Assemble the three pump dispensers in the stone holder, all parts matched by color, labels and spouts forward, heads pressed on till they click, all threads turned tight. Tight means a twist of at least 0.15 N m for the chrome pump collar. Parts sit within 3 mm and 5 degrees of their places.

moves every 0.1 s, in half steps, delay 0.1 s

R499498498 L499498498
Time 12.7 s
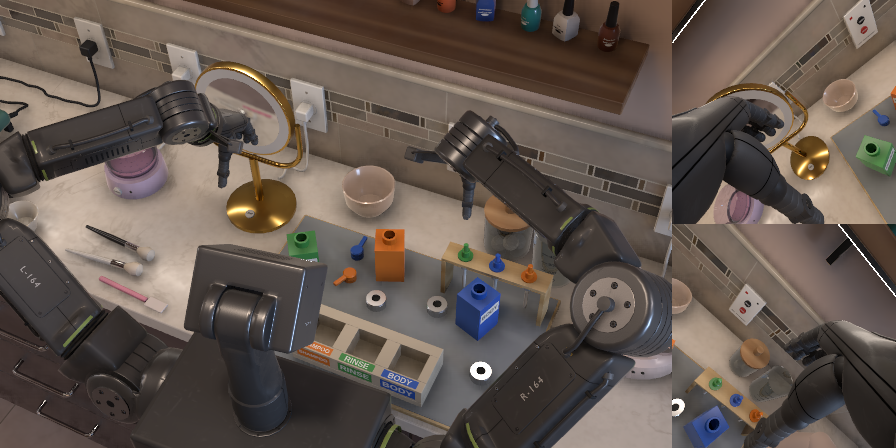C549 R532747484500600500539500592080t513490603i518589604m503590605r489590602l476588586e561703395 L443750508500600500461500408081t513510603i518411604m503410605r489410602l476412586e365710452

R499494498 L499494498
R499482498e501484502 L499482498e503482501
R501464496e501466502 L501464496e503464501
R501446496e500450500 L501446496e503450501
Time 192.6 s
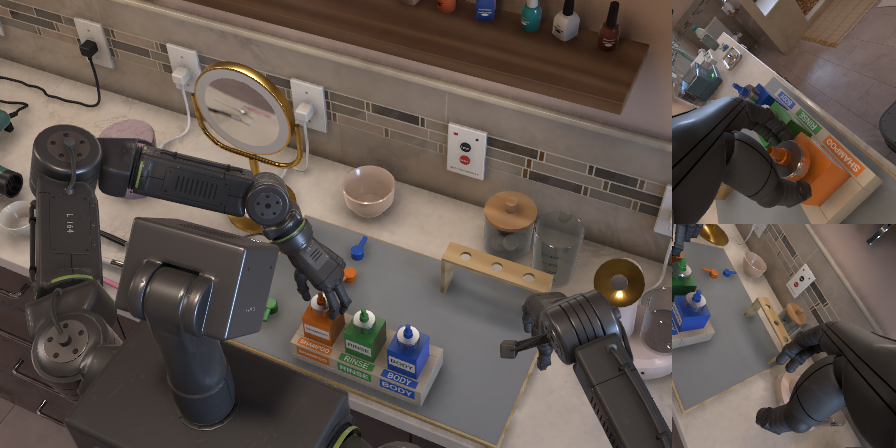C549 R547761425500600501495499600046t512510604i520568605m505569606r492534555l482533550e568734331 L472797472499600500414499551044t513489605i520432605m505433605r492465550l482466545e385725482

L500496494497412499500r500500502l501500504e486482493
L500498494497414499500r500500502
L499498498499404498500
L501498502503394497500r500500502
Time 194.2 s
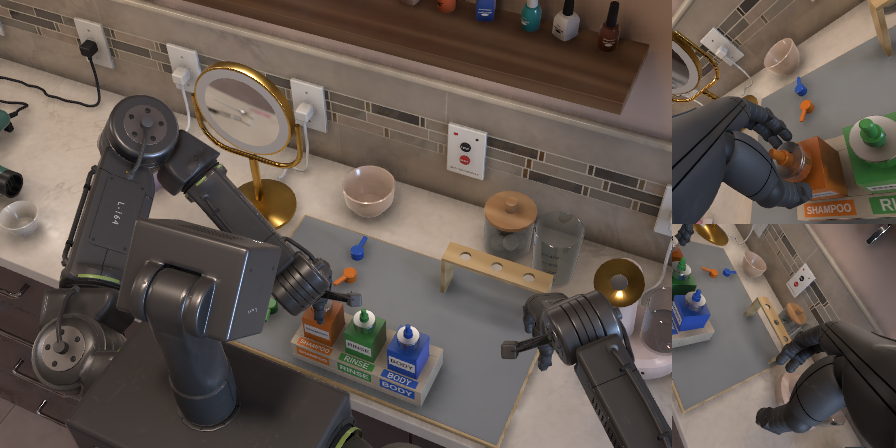C549 R547761425500600501495499600046t512510604i520568605m505569606r492534555l482533550e568733331 L472797472501600500494500400045t513489605i520432605m505432605r492466555l482467550e416712480

hold
L499500498
hold
L497500499
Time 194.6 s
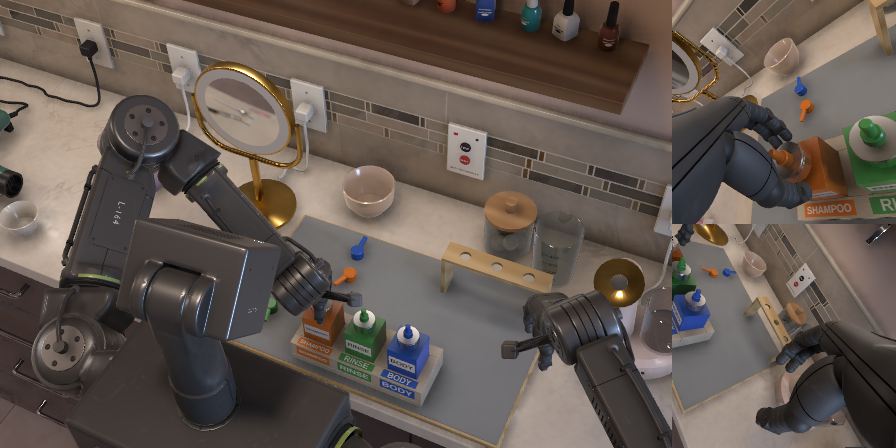C549 R548761425500600501495499600046t512510604i520568605m505569606r492534555l482533550e568734331 L472797472500600500493500400045t513489605i520432605m505432605r492466555l482467550e416712480

hold
hold
Li500501500m500501500
L497500499500502500500t500495500i500505500m500505500e505492496
L497500499500504500500e506486493
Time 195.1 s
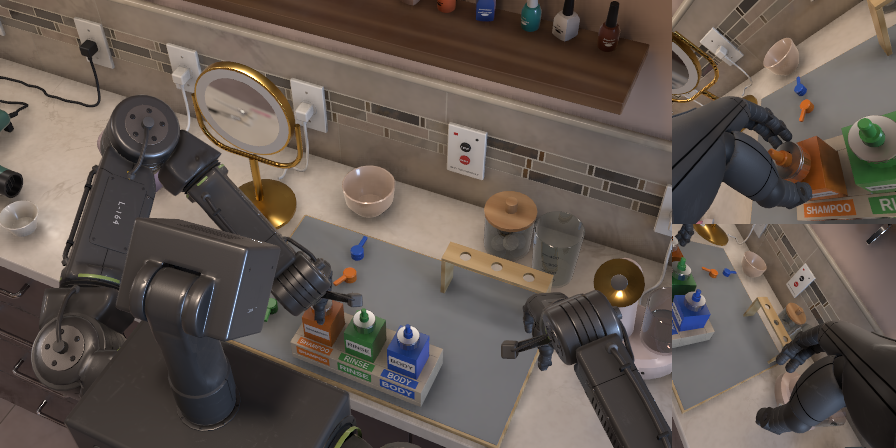C549 R548761425500600501495499600046t512510604i520568605m505569606r492534555l482533550e568734331 L472797472500600500493500400044t513489605i520433605m505433605r492466555l482467550e416712480

Lt500495500i500505500m500505500e506480493
L497498499500504500500t500495500i500505500m500505500e507480491
L497498499500508500500t500496500i500505500m500505500e507478491
L497498499500518500500t500496500i500505500m500506500e497478493
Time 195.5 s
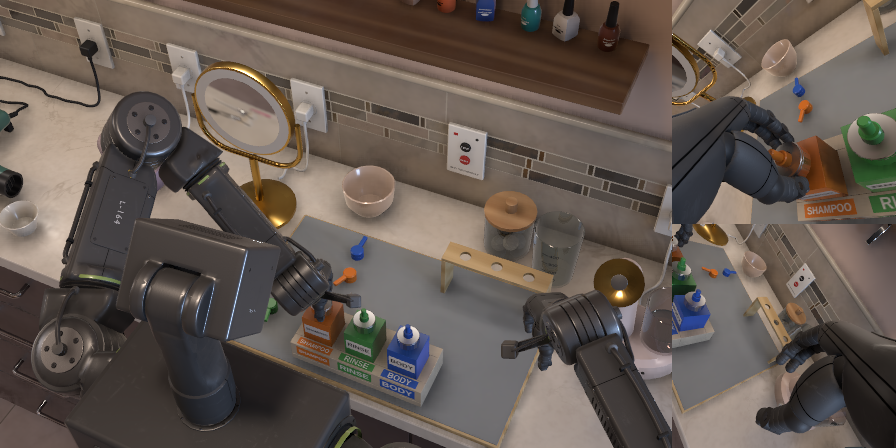C549 R547761425500600501495499600046t512510604i520568605m505569606r492534555l482533550e568734331 L472797472500600500491500400032t513483605i520439605m505439606r492466555l482467550e417709479

L497498499499552498500t500496499i500502499m500502499
L497500499499590498500t501488497i500504499m500505498r500500498l500500499e413508513
L497500497499616498500t501480495i499508498m500508497l500500498e365546523
L495500498500626500500t501479494i499509498m500510497r500500497e347572522
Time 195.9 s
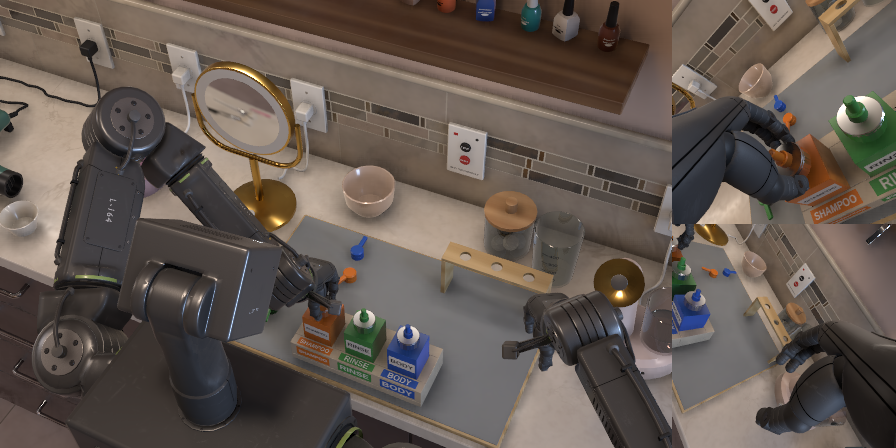C549 R548761425499600501495499600046t512510604i520568605m505569606r492534555l482533550e568734331 L473797472500600499456499410029t513482604i520440605m505440605r492466554l482467549e412706479

L494500500501626497500t501479494i499511497m500511496l501500498e357578509
L494500502501624497500r500500498l501500498e387558497
L497500499500606496500r500500498e432526492
L499498498499586496500r500500498l500500498
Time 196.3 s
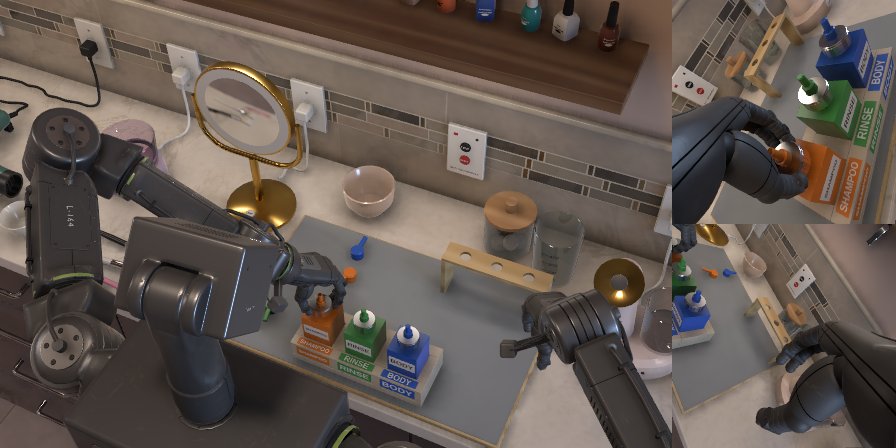C549 R547761425500600501495499600046t512510604i520568605m505569606r492534555l482533550e568734331 L472797472498600499406498465028t513481604i521441605m505440605r492466552l483467547e388718481

L499498498499570498500e518450491
L501498502499564498500i498510498r500500498l500500498e530458495
L501500504502566499500e502516506
L501500502501570497500
